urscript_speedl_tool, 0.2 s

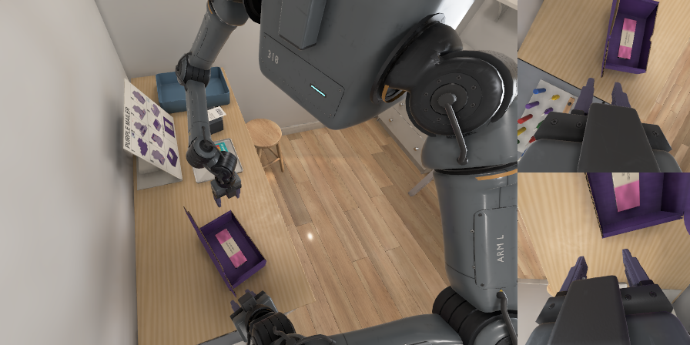R -71 811 451, 0 100 0, -85 0 -53, 67. L -1 724 95, -30 86 41, 81 0 58, 35. Base. Camera 930, 5 81 58, 100 -6 0

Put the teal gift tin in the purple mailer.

speedl(in_tool([-0.214, -0.090, -0.004, -0.01, 0.01, 0.10]), a=5) # right
rq_move(65) # right
speedl(in_tool([0.000, 0.000, 0.000, 0.00, 0.00, 0.00]), a=5) # left
rq_move(159) # left
set_base([0.000, 0.000, 0.00])
